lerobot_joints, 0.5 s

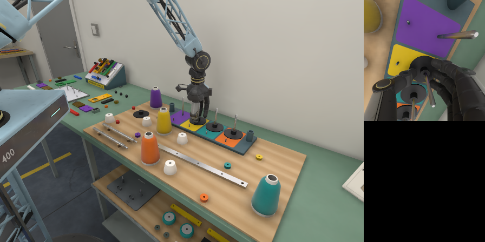R joints -45 50 -10 94 20 31 -46, 643 467 55, 7 11 -99, 36 92 12, 36, tips 0 -30 176, 30 25 178, 0 29 178, -30 24 178. Torso joints 592. Base. Camera 531 -416 526, 3 87 -49, 100 -3 2
{"j1.pos": -45.1, "j2.pos": 49.7, "j3.pos": -10.3, "j4.pos": 94.4, "j5.pos": 20.0, "j6.pos": 31.1, "j7.pos": -46.4, "grip.pos": 24, "thumb_x.pos": 0.0, "thumb_y.pos": -29.9, "thumb_z.pos": 175.8, "index_x.pos": 30.3, "index_y.pos": 24.6, "index_z.pos": 177.8, "middle_x.pos": 0.0, "middle_y.pos": 29.4, "middle_z.pos": 178.1, "ring_x.pos": -30.3, "ring_y.pos": 24.1, "ring_z.pos": 177.7, "t1.pos": 592.5, "forward.pos": 0.0, "left.pos": 0.0, "turn_left.pos": 0.0}

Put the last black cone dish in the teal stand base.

{"j1.pos": -48.2, "j2.pos": 42.4, "j3.pos": -11.7, "j4.pos": 96.7, "j5.pos": 17.2, "j6.pos": 36.6, "j7.pos": -44.3, "grip.pos": 22, "thumb_x.pos": 0.0, "thumb_y.pos": -30.0, "thumb_z.pos": 176.3, "index_x.pos": 30.3, "index_y.pos": 26.9, "index_z.pos": 177.6, "middle_x.pos": 0.0, "middle_y.pos": 27.2, "middle_z.pos": 178.3, "ring_x.pos": -30.3, "ring_y.pos": 26.8, "ring_z.pos": 177.6, "t1.pos": 592.1, "forward.pos": 0.0, "left.pos": 0.0, "turn_left.pos": 0.0}
